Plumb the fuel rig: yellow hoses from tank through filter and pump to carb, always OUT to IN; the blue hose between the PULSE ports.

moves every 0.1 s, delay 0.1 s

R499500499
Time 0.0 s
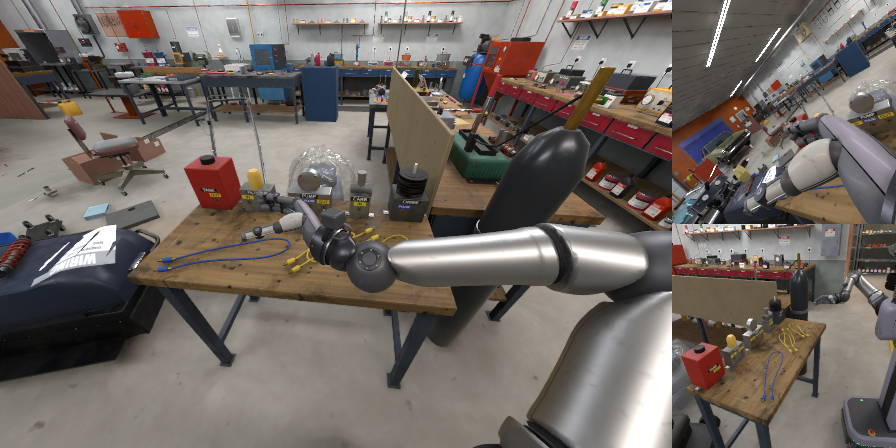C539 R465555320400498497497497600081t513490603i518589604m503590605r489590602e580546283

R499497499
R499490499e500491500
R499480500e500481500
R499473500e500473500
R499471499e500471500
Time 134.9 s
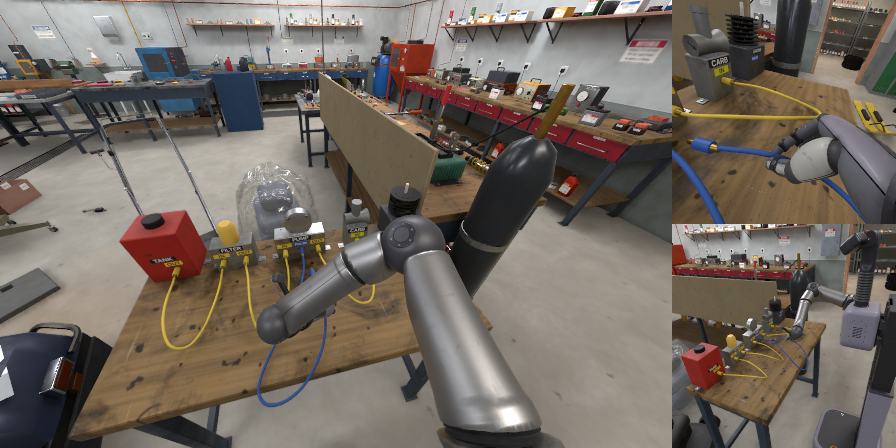C539 R488633334489577563599502515000t514532604i515547605m505537553r492535548e529556306

R548485513500506500500
R551493514500509500500
R552496515500511500500
R552497515500512500500e540500494
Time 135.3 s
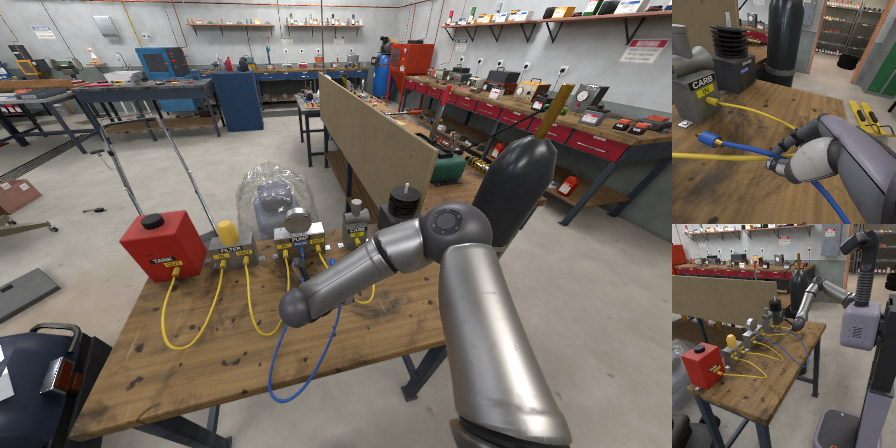C539 R501629337492577564599502511000t514531604i515547605m505538553r492536547e539552305

R552497515500512500500
R553498515500512499500
R553498515501511499500
R552500515501512499500
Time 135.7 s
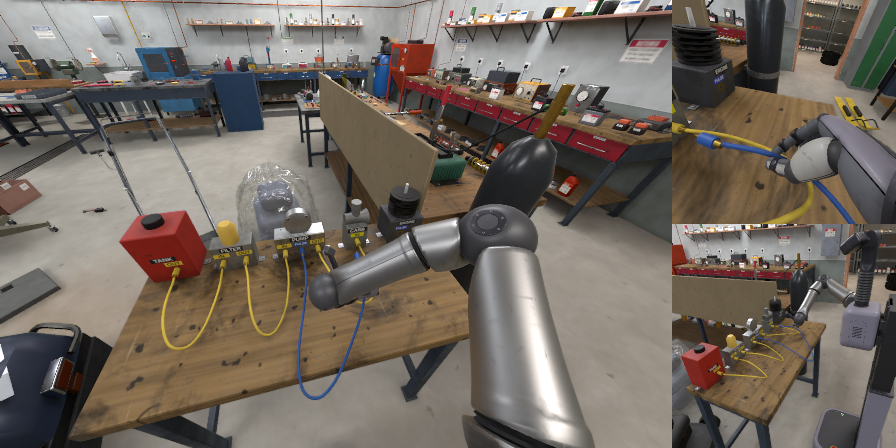C539 R518628342500577564600502498000t514531604i515547605m505538553r492536547e552552303

R551505515501512500500
R550511515500512500500
R548519515500512500500
R545525515500511500500
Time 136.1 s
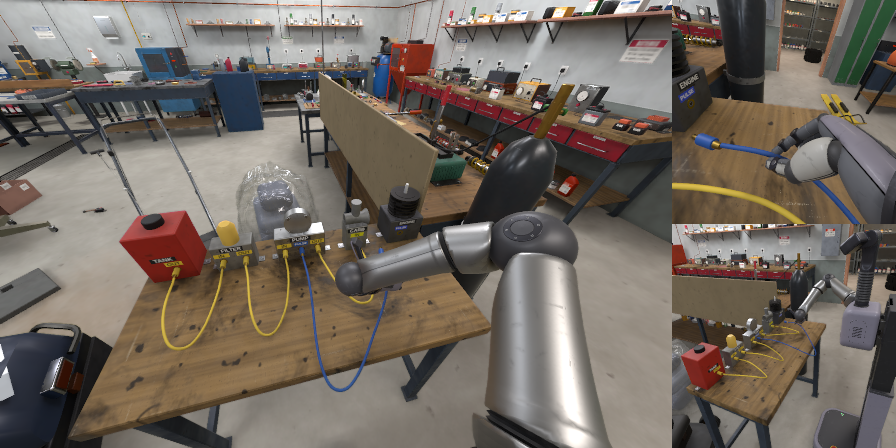C539 R535629347508577564599502485000t514531604i515547605m505538553r492536547e561553300

R542530514500511499500
R537533512500509499500
R530535509
R521534506
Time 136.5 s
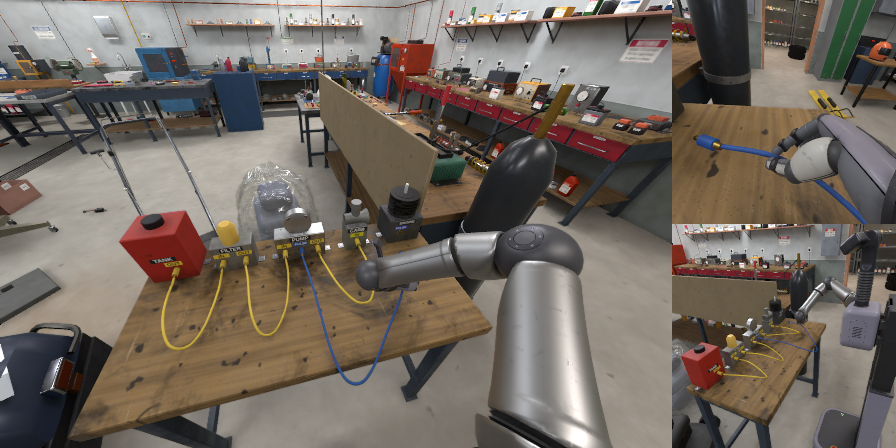C539 R550640353517577562596501472000t514531604i515547605m505538553r492536547e565560300

R513529503
R507521501
hold
hold
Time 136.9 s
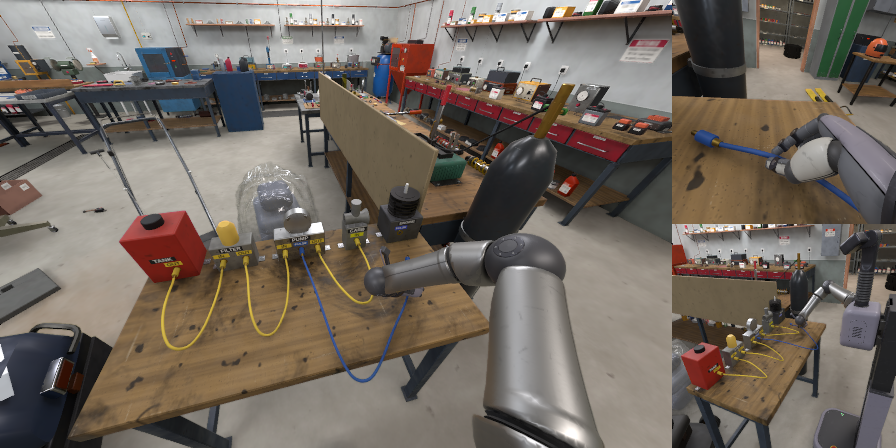C539 R555648354518577562596501471000t514532604i515547605m505538553r492536547e565564301

R499501499
hold
hold
hold
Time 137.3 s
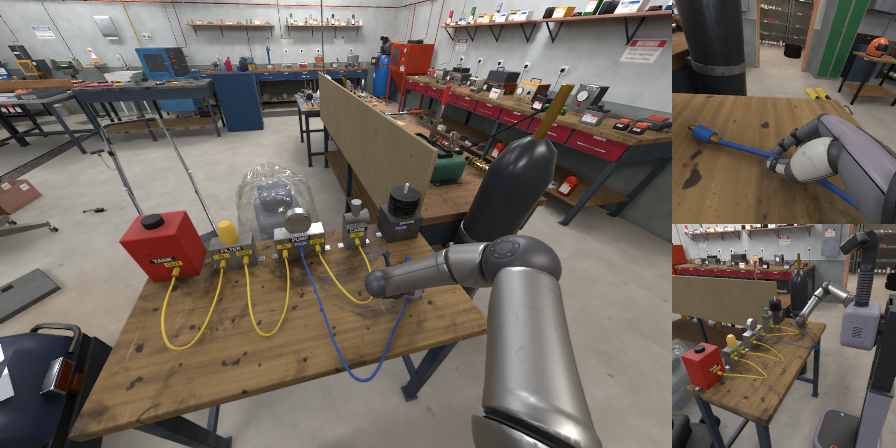C539 R555650354518577562596501471000t514531604i515547605m505538553r492536547e564565302

hold
Rt500513495i500488495m500500501
Rt500504498i499497498m500499504r500499503
R500498499t499493500i498507500m500499507r500498507
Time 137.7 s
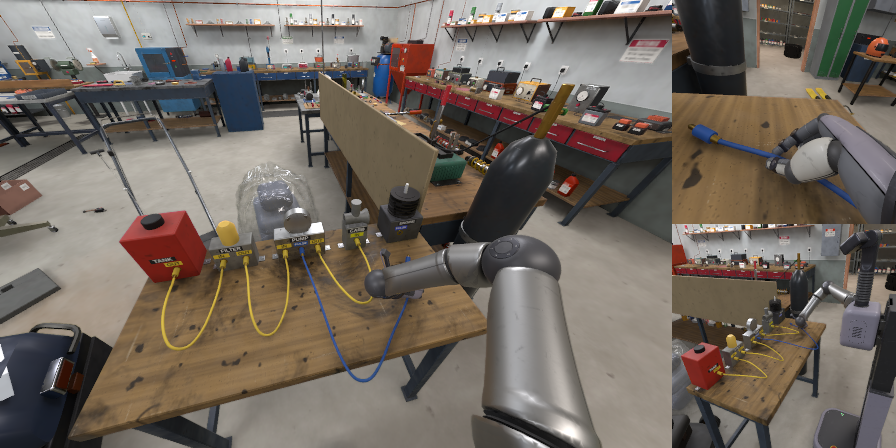C539 R555650354518577562596501471000t513531604i514547605m505537554r492536548e564565302

Rt500489500i499511500m500499505
Rt500488500i499511500r500499505
Rt500493500i499506500m500500502
Rt500498500
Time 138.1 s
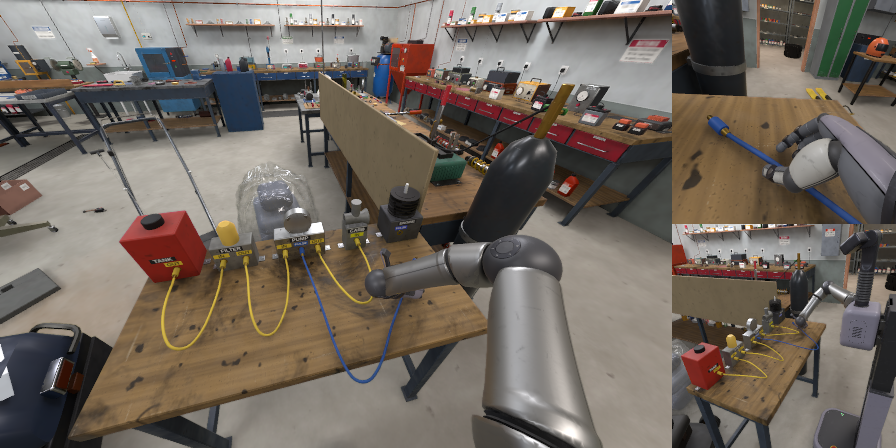C539 R555650354518577562596501471013t513521604i513558605m505536559r492534555e565565302

Rm500500502
R499496501i500499500m500500502
R499490503501502500500
R499482508502503500500e502496498
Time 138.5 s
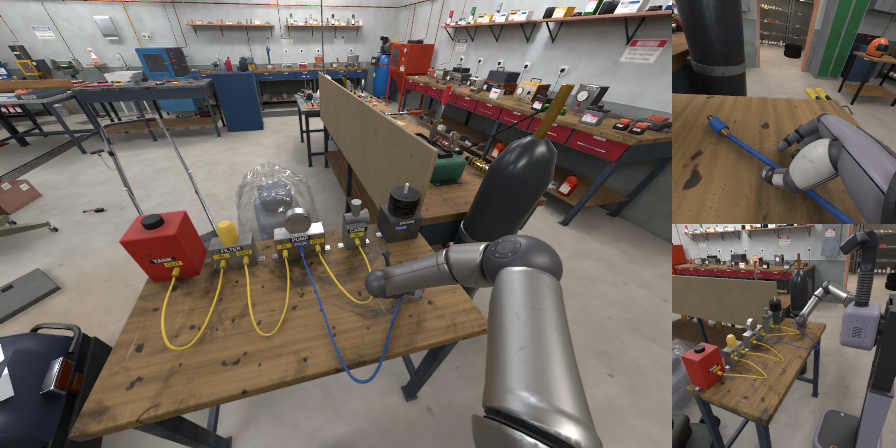C539 R555649354518576562596501470014t513520604i512558605m505536562r492534555e565564301

R499476515503505500500
R499475524503505499500
R499478531503506499500
R499484533503505499500
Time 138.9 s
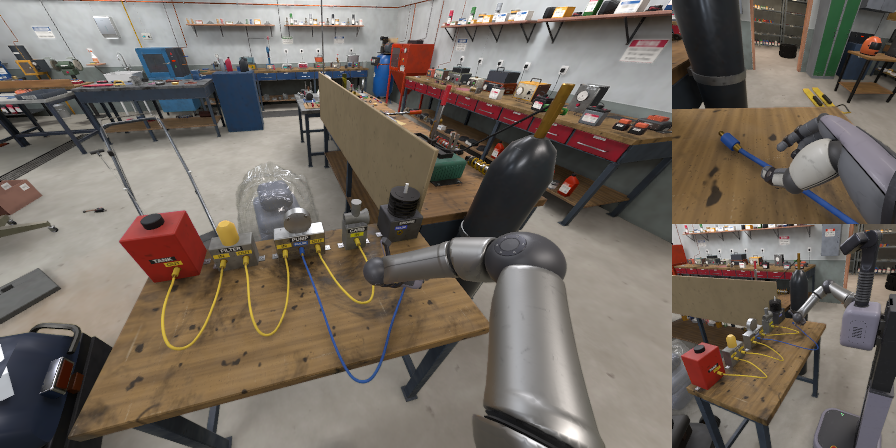C539 R555642361522575563594502465014t513520604i513558605m505536562r492534555e563563302

R499488530503505499500
R499492522
R499495513502502500500
R499497505501501500500
